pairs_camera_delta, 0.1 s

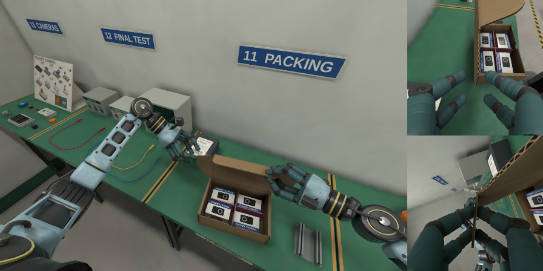R 194 108 482, -72 -34 60, -10 92 39, 0, tips 19 -5 130, 19 7 130, -19 4 131, -19 -8 131. L -42 64 599, 71 65 27, -30 63 -72, 24, tips 19 20 131, 19 -20 131, -19 -20 131, -19 20 131. Base. Camera 635, 0 -74 -67

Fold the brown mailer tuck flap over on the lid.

R: position x=+0 y=+9 z=+7 rotation rx=+12.0 ry=+2.7 rz=-3.0 thumb thumb_x=+0 thumb_y=+19 thumb_z=-10 index index_x=+0 index_y=-29 index_z=-19 middle middle_x=+0 middle_y=-27 middle_z=-18 ring ring_x=+0 ring_y=+30 ring_z=-19 | L: position x=+0 y=+0 z=+0 rotation rx=+0.0 ry=+0.1 rz=+0.1 grip=-1 thumb thumb_x=+0 thumb_y=-1 thumb_z=+0 index index_x=+0 index_y=+0 index_z=+0 middle middle_x=+0 middle_y=+0 middle_z=+0 ring ring_x=+0 ring_y=+0 ring_z=-1 | base forward=+0 left=+0 turn_left=+0.0
